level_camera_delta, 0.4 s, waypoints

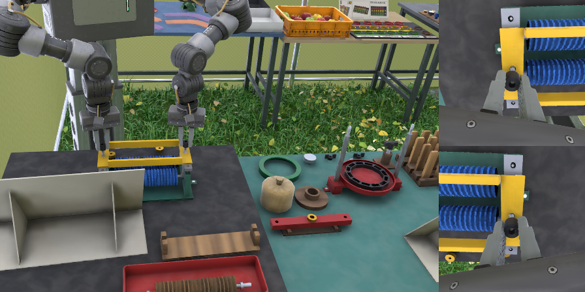R -309 790 1194, 1 100 0, -91 1 -42, 17. L -51 790 1242, 0 100 0, -100 0 8, 18. Base. Camera 957, 4 54 84, 100 -7 0

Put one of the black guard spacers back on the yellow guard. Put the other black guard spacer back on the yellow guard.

R500523499500500500483 L500522500500500500483
